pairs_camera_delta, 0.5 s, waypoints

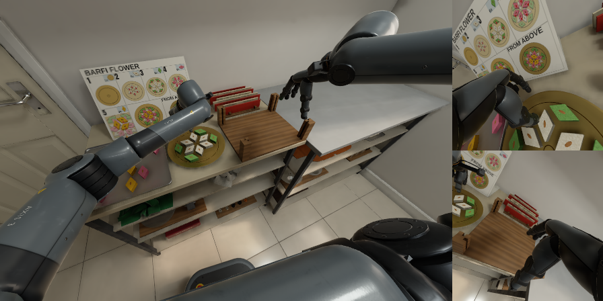R 222 -150 495, 0 67 74, -25 -72 65, 96, tips 17 -13 122, 29 106 123, 6 107 125, -18 107 121. L -186 -112 687, 0 67 74, 78 47 -42, 33, tips 17 -13 124, 27 -80 125, 6 -44 74, -13 -40 65. Camera 497, 0 -67 -74

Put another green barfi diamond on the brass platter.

R: position x=+0 y=+0 z=+0 rotation rx=+0.0 ry=+0.1 rz=+0.1 | L: position x=-141 y=+26 z=-17 rotation rx=+0.1 ry=-23.2 rz=-25.3 grip=-1 thumb thumb_x=+0 thumb_y=-1 thumb_z=+0 index index_x=+0 index_y=+0 index_z=+0 middle middle_x=+0 middle_y=+0 middle_z=+1 ring ring_x=+0 ring_y=+0 ring_z=+0
